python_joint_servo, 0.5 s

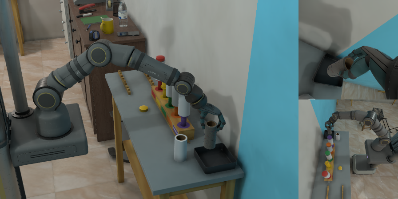R joints 12 45 -16 70 23 31 -16, 631 -213 157, 0 0 -100, 94 -34 0, 39, tips 12 13 104, 17 64 105, 3 64 105. Torso joints 535. Base. Camera 87 -1337 979, 23 84 -50, 96 -27 -1
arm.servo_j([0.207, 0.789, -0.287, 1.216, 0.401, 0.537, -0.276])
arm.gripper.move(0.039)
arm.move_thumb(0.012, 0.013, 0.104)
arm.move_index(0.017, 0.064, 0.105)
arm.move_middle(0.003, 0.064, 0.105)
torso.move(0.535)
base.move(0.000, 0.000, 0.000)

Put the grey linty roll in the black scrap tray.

arm.servo_j([0.235, 0.883, -0.276, 1.137, 0.412, 0.517, -0.269])
arm.gripper.move(0.023)
arm.move_thumb(0.012, 0.030, 0.101)
arm.move_index(0.017, 0.056, 0.103)
arm.move_middle(0.003, 0.059, 0.103)
